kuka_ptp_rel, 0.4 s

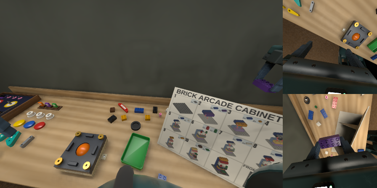R joints 158 79 -132 88 -80 115 -68, 362 -521 1170, 0 0 -100, -96 28 0, 62. L joints 144 88 -120 119 104 -110 33, 321 398 1102, 1 -1 -100, 0 -100 1, 110. Torso joints 408. Base. Camera 116 -12 1351, 80 -11 -59, -14 -99 0

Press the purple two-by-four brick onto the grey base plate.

R: PTP_REL {A1 -2.39, A2 1.18, A3 1.90, A4 0.61, A5 -1.34, A6 -0.28, A7 -0.44}
R: GRIP(52.0)
L: PTP_REL {A1 -0.06, A2 -0.04, A3 -0.06, A4 0.09, A5 -0.03, A6 0.12, A7 0.09}
